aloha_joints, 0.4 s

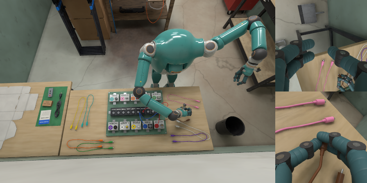R joints 88 37 -70 77 128 -57 -16, 473 96 872, -32 75 -58, 65 62 44, 0, tips 0 -7 143, 12 1 145, -12 16 147. L joints 96 139 -64 133 115 -72 -169, 319 431 1064, 33 -1 -94, 93 -16 33, 21, tips 0 19 146, 12 -18 147, -12 -18 147. Torso joints 433. Base. Camera 730 -334 1951, -38 1 -93, 4 100 -1
[1.671, 2.433, -1.116, 2.322, 2.000, -1.262, -2.942, 0.16, 0.000, 0.019, 0.146, 0.012, -0.018, 0.147, -0.012, -0.018, 0.147, 1.534, 0.637, -1.230, 1.341, 2.236, -1.003, -0.285, 0.00, 0.000, -0.007, 0.143, 0.012, 0.001, 0.145, -0.012, 0.016, 0.147, 0.433, 0.000, 0.000, 0.000]

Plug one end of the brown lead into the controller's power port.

[1.670, 2.432, -1.117, 2.323, 1.999, -1.261, -2.942, 0.16, 0.000, 0.019, 0.146, 0.012, -0.019, 0.147, -0.012, -0.018, 0.147, 1.545, 0.648, -1.221, 1.355, 2.239, -1.011, -0.268, 0.00, 0.000, -0.002, 0.141, 0.012, -0.001, 0.143, -0.012, 0.005, 0.144, 0.433, 0.000, 0.000, 0.000]
